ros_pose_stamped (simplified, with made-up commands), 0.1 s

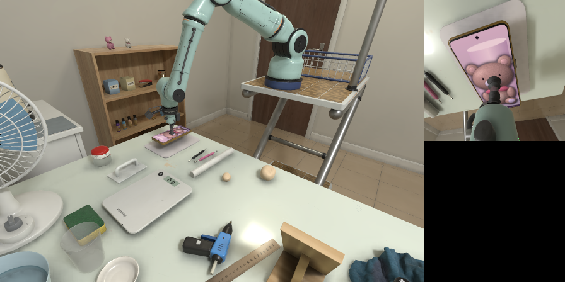R 744 -326 51, 0 0 -100, -4 -100 0, 0. Camera 1268 334 471, -68 -56 -48, -64 77 2
pose: {position: {x: 0.7442, y: -0.3262, z: 0.0509}, orientation: {x: 1.000, y: -0.019, z: 0.001, w: 0.001}}
gripper: {position: 0.0000}

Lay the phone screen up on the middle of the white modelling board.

pose: {position: {x: 0.7438, y: -0.3269, z: 0.0407}, orientation: {x: 1.000, y: -0.019, z: 0.003, w: 0.002}}
